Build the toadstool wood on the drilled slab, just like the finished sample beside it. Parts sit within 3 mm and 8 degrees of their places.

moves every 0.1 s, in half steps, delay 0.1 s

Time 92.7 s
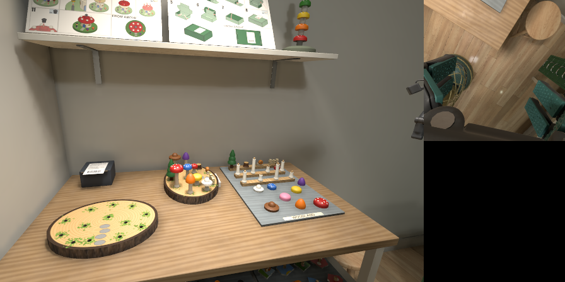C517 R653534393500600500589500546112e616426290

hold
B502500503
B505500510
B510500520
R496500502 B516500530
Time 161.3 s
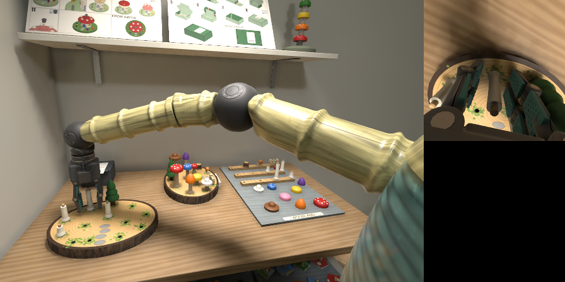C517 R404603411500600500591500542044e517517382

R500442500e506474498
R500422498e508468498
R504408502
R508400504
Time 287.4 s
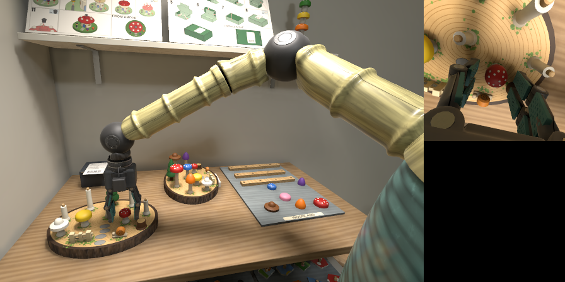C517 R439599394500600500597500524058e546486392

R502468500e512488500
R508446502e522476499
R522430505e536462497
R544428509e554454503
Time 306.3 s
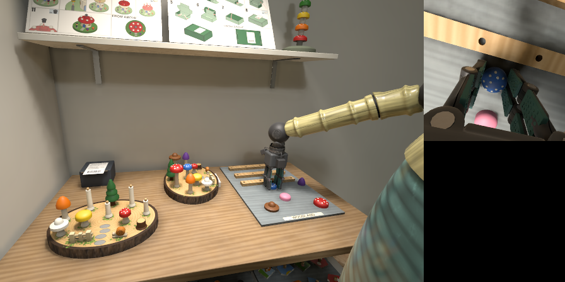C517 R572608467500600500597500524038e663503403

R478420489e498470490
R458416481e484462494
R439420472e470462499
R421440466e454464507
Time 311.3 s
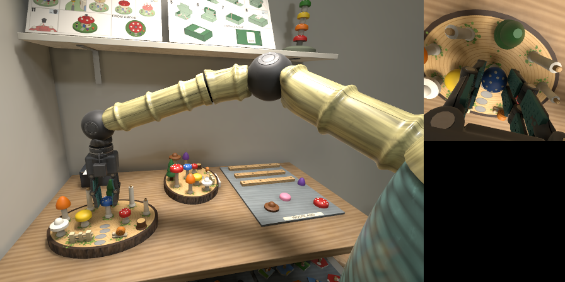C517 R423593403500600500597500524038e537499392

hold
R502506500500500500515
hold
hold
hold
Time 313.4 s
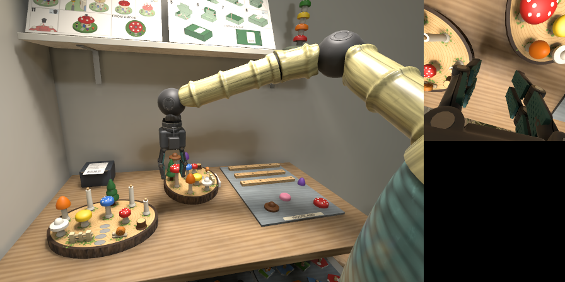C517 R476578424499600500596500529053e592483407

R599514541500496498500e588506510
R599512541e590506506
R599512541500496500500e588508504
R599512541500496500500e588510502
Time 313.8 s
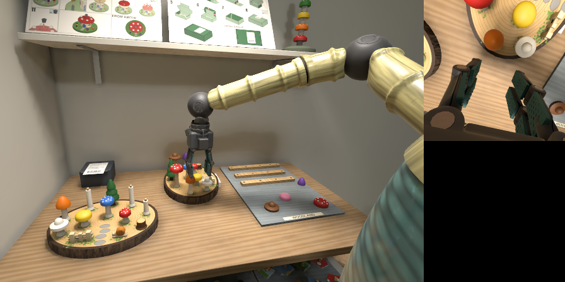C517 R499581434500600500595500532053e612485409

R599512541500496498500e586514500
R599512541500496498500e584516496
R599512541500496498500e582516492
R599512541500496498500e582516490
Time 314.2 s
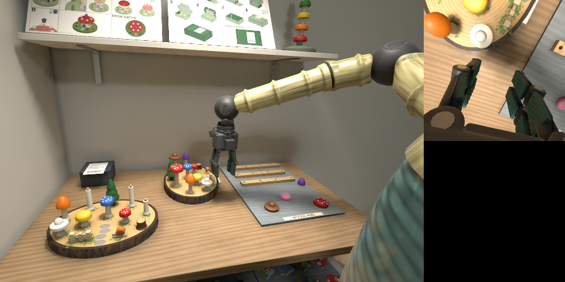C517 R521584443500600500594500535053e632488408

R599512541500496500500e580518488
R597512539500496500500e578520486
R599512539500496498500e576522484
R599512541500496498500e572522482
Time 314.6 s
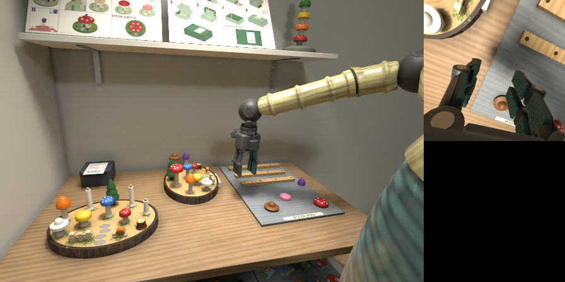C517 R543587452499600500592501538053e650493405

R599512541500496498500e573524480
R597512539500496498500e569524480
R599512541500496500500e565524478
R597512541e563524476
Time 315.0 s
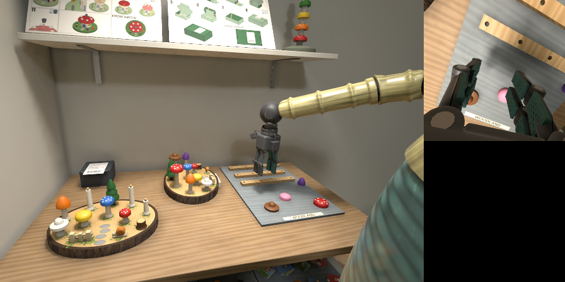C517 R565590461500600500591500541053e665498400

R599512541502498498500e559528478
R599512541502496498500e555526477
R599512539e551526477
R599514539500498498500e547526477
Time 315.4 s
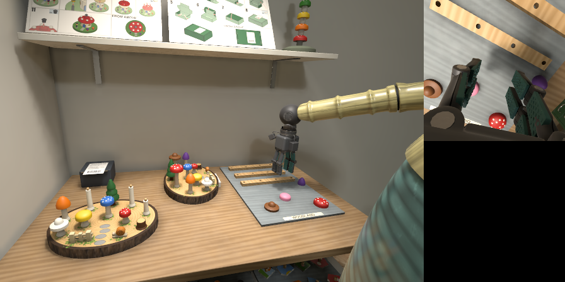C517 R587593470499600500590500544053e678504395

R593516538500498498500e541526479
R583516534
R561520526500498500500
R532524513
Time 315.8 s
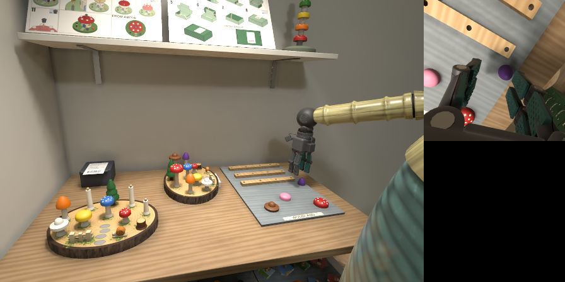C517 R607596478500600500589500545053e685509392

R512522504
R500510500502500498500
hold
R498498498
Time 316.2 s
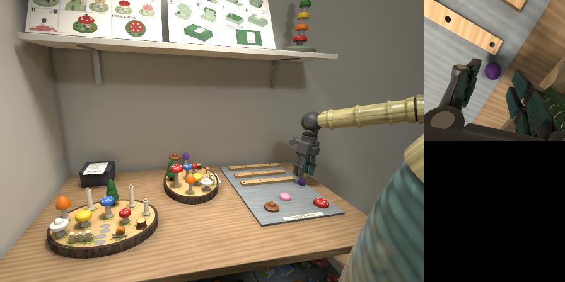C517 R609600479500600500589500545053e685510392

hold
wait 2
R498498498
R496498498
hold
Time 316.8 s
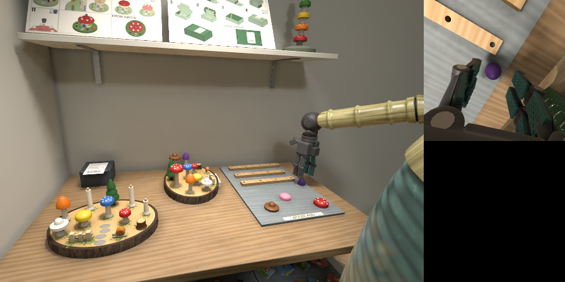C517 R609600479500600500589500545053e685510392

R498498498
hold
R500500498
R500512498
R500528498
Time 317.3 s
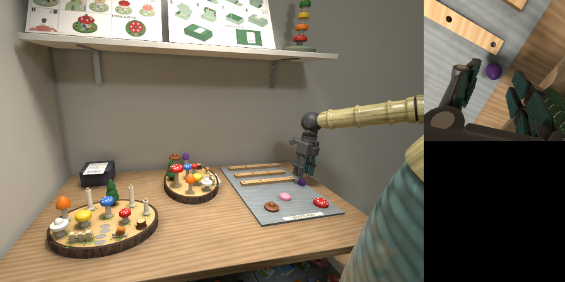C517 R609601479500600500589500545053e685510392

R498538498
R498538498e498518508
R500530498
R500522498
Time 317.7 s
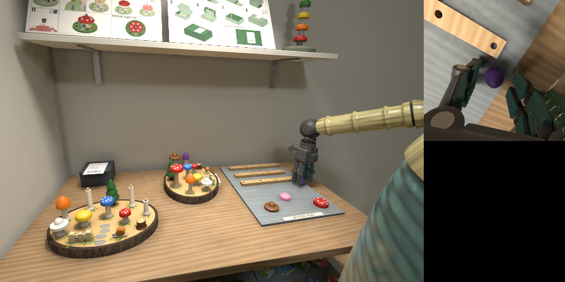C517 R609609479500600500589500545053e685513393

R498510500
hold
hold
hold
hold
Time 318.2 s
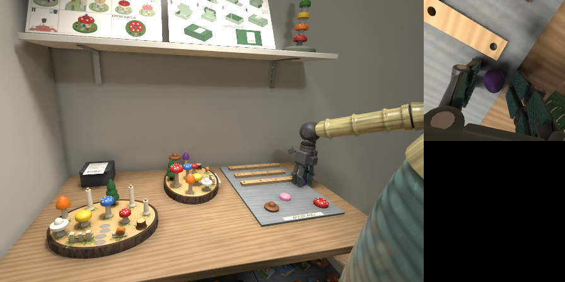C517 R609611479500600500589500545053e684514394

R498498498500500500460
R498498498500500500460
R500498500500500500460
R500498500500500500461
hold
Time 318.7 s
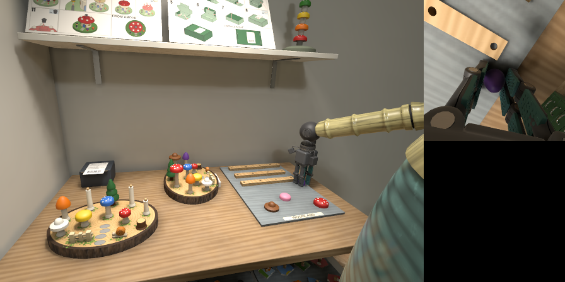C517 R609611479500600500589500545031e684514393

hold
R498496498
R496482498
R490464496
R470450485
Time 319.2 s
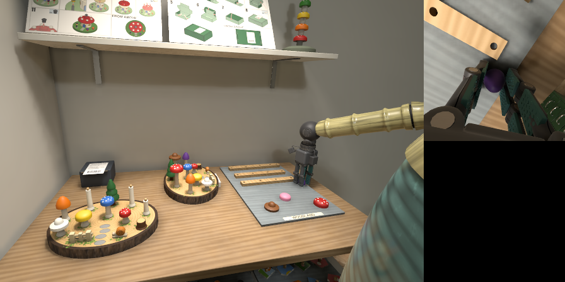C517 R609608479500600500589500545031e685512393

R447444475
R425452466e476474509
R409464460e466478517
R403478457e457476521
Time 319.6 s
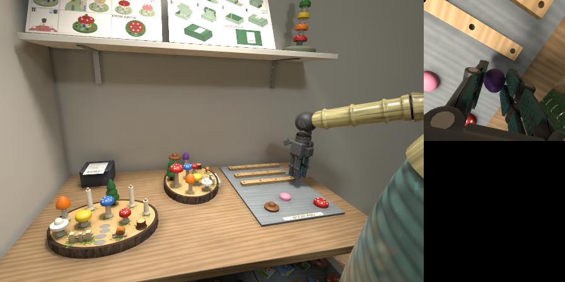C517 R596598473500600501589500545031e680506395

R401486457e451474523
R401490455e447476525
R401490455e443476525
R401490453e441474522
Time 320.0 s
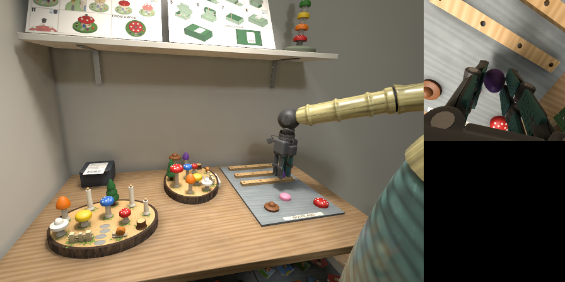C517 R574595463501600500589499545031e668501400

R401490455e435478524
R401488455e435480522
R403490455e433480520
R401490455e429480520
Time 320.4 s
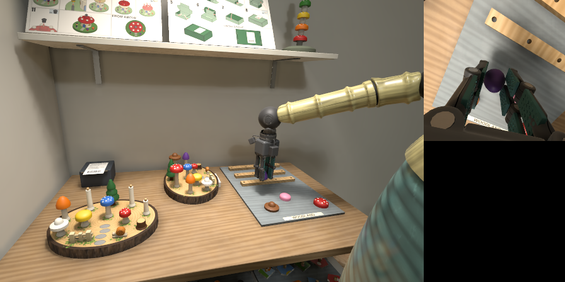C517 R553593453500600500589499545031e653495405

R401490455e425482520
R401490455e424480516
R403490455e422482514
R403490455e420484512
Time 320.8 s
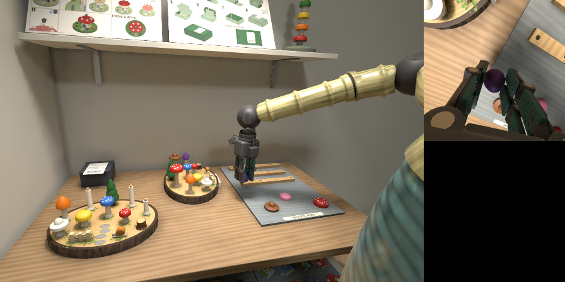C517 R531591444500600500589499545031e636491409

R403490455e418486510
R401490455e416488508
R401490455e414490506
R403490455e414490502
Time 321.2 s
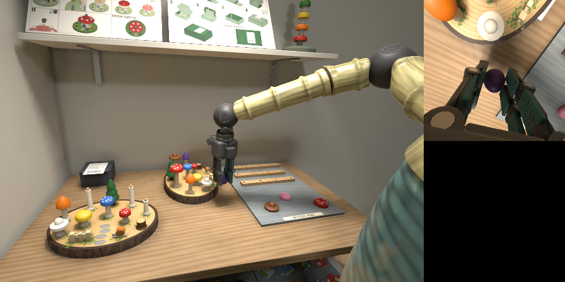C517 R509589434501600500589499545031e616488410

R403492455e414492498
R401490457e412494496
R401490455e412496494
R403490455e412498492
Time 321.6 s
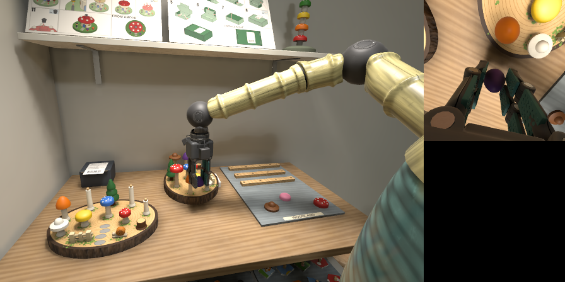C517 R488587424501600500589499545031e597486409

R403492455e412500488
R403492455e412502484
R403494455e412506482
R411500460e418510482
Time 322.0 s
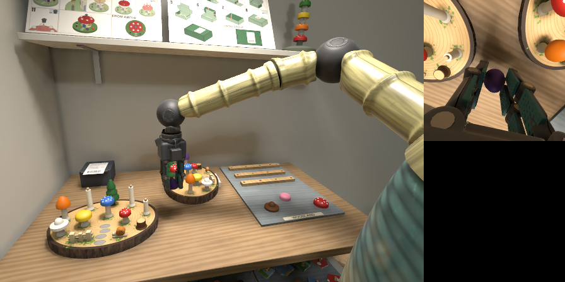C517 R466585414501600500589499545031e576487406

R423508466e428512484
R449516477
R474520487
R494514496
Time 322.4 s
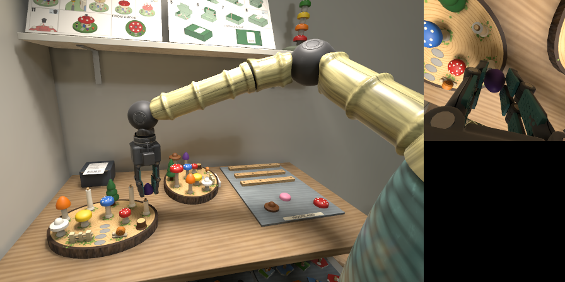C517 R452587408501600500589499545031e564490403

R500504500
hold
hold
R500506498
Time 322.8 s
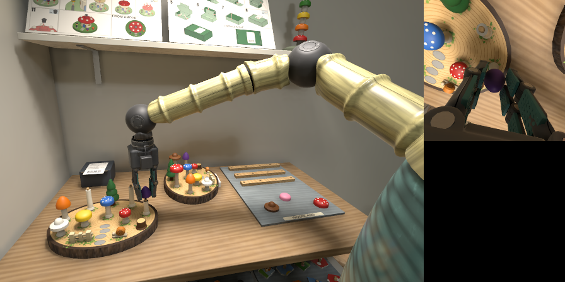C517 R452589408500600500589500545031e564490403

R502510496
R502514496
R500514498
R500516500
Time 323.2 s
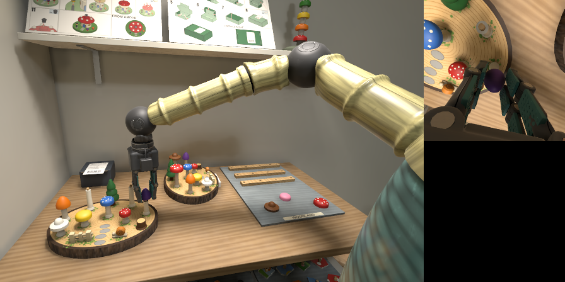C517 R452591407500600500589500545031e564491403

R500514500
R500508500
hold
hold
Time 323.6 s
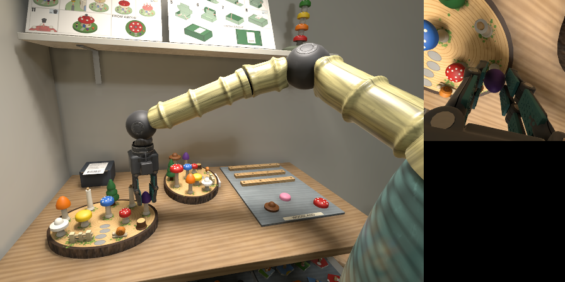C517 R452593407500600501589500545031e563491403

R500504500498500500540
R500504500498500500540e504512506
R500504500500500500540
R500500500500500500522
